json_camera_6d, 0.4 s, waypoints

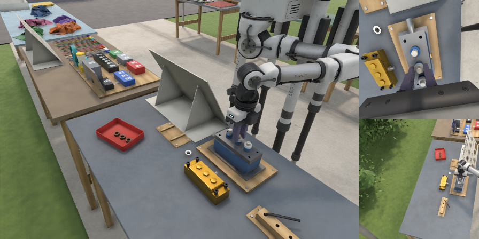R 205 57 819, 0 82 58, 82 -33 47, 24. Base. Camera 639, 0 -82 -58
{"arm": {"position": [0.205, 0.057, 0.819], "rotation": [-0.578, -0.473, 0.665, 0.816, -0.332, 0.473], "gripper": 0.024}, "base": [0.000, 0.000, 0.000]}

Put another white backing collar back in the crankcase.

{"arm": {"position": [0.205, 0.057, 0.819], "rotation": [-0.578, -0.478, 0.662, 0.816, -0.333, 0.472], "gripper": 0.038}, "base": [0.000, 0.000, 0.000]}
